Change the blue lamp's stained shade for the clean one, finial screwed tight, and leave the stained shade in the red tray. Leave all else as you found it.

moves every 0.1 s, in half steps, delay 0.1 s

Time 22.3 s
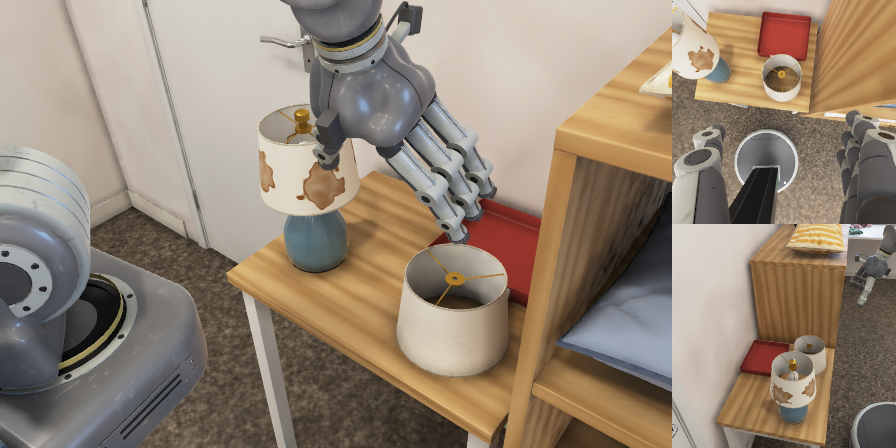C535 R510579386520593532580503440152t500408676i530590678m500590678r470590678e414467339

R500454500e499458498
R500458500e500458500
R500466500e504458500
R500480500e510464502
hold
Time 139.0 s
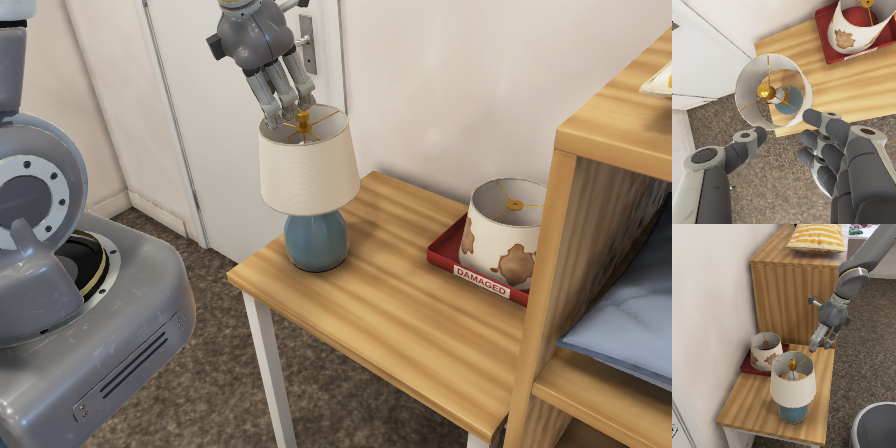C535 R468590465513591539551528419045t500465676i530532678m500533678r470532678e443455368

R484484446521498493500
R490490465516498496500
hold
R497500499
hold
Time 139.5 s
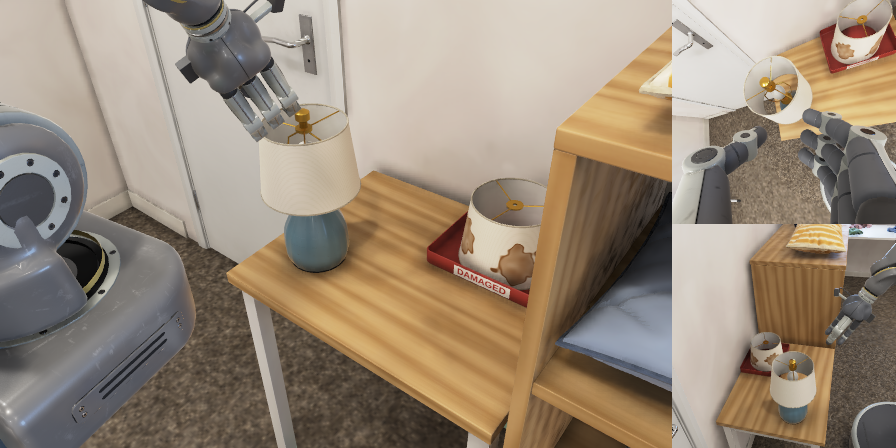C535 R465586455516584552554537424045t500465676i530532678m500533678r470533678e435453358

hold
hold
hold
hold
hold
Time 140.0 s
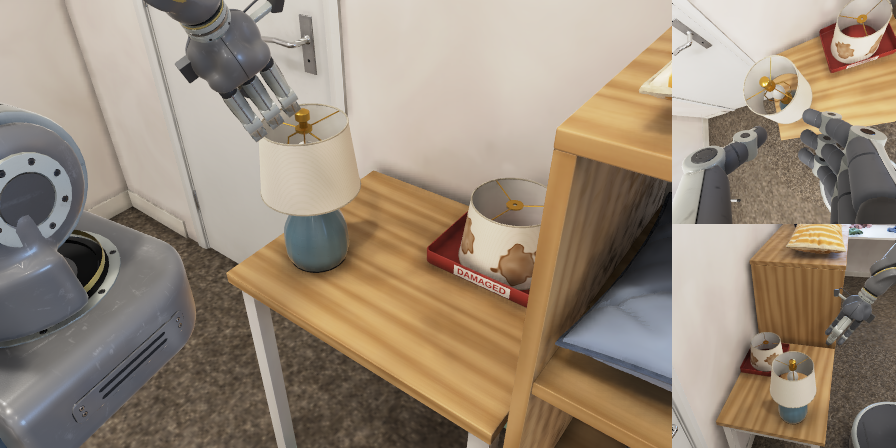C535 R465586455516584552554537424045t500465676i530532678m500533678r470533678e435453358

hold
hold
hold
hold
hold
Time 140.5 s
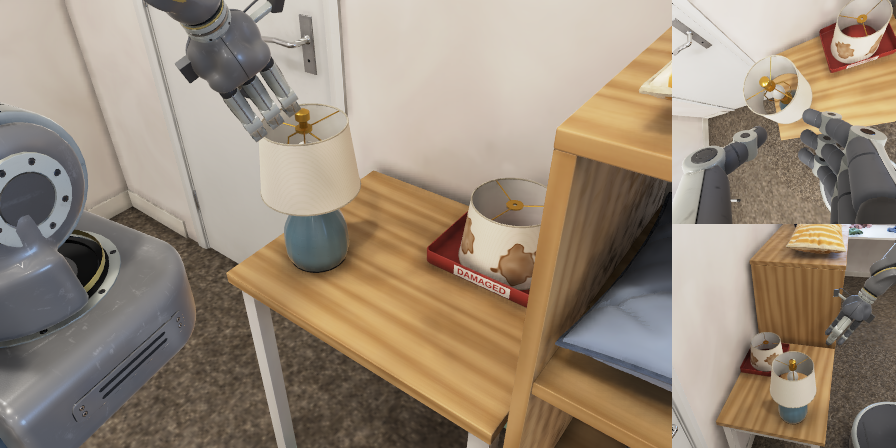C535 R465586455516584552554537424045t500465676i530532678m500533678r470533678e435453358

done
